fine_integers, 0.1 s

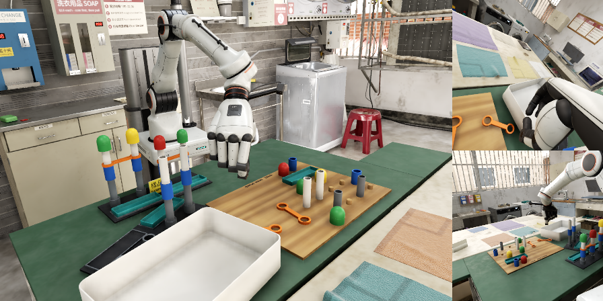R 792 -59 977, 6 -4 -100, 77 -63 7, 0, tips 24 53 154, 26 81 157, 9 61 105, -14 57 94, -31 56 84. Base. Camera 1417 -451 1317, -82 46 -34, 50 86 -6
79222,-5907,97677,27820,13129,565,0,2411,5306,15439,2566,8088,15684,903,6147,10478,-1402,5739,9386,-3055,5587,8408,0,0,0

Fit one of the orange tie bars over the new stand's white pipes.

80336,-5220,94667,27291,13648,-71,1060,2411,4306,15439,2466,8987,15684,913,6189,10545,-1404,5743,9420,-3044,5523,8469,-7,13,1
